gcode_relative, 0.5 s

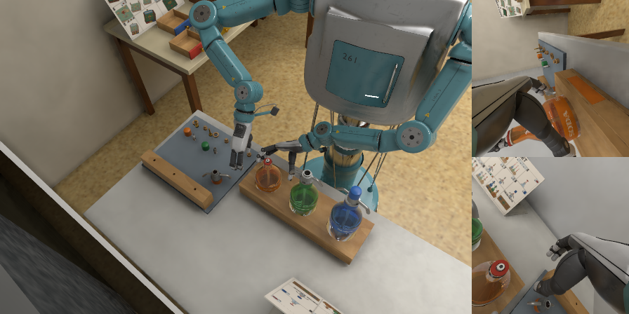R 441 -244 967, 2 0 -100, 100 9 2, 58, tips 15 10 124, 23 83 126, 6 84 126. L 358 -173 834, 81 -13 -57, 16 99 0, 96, tips 15 19 119, 22 -113 121, 4 -113 121. Base. Camera 970 132 1896, -46 -35 -82, -50 86 -9

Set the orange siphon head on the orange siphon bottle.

T1 G91 G1 X11.3 Y-94.9 Z-59.7 A-0.4 B0.3 C1.5 S58.0
T2 G91 G1 X29.2 Y-4.3 Z-10.9
